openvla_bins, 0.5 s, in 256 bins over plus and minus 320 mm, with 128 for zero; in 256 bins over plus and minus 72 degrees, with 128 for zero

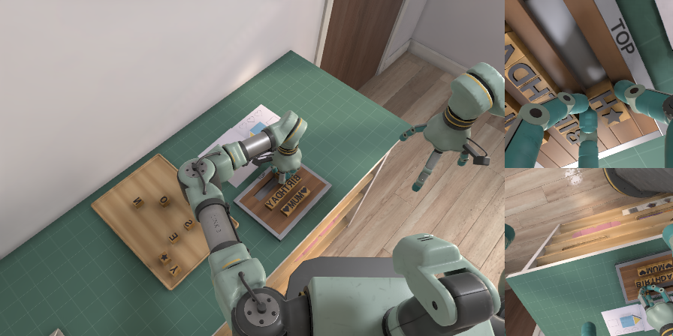R 416 -17 894, -1 54 84, -100 -2 0, 142, tips 0 -82 147, 71 41 147, -71 41 147. L 98 26 1190, 0 55 83, -72 -58 38, 19, tips 0 36 147, 7 -5 146, -8 -5 147. Base. Camera 1046, 1 -54 -84

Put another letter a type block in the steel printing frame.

128 128 128 128 128 128 255 128 128 128 128 128 128 128 128 128 128 128 128 128 128 128 47 128 127 128 128 128 128 128 128 128 128 128 128
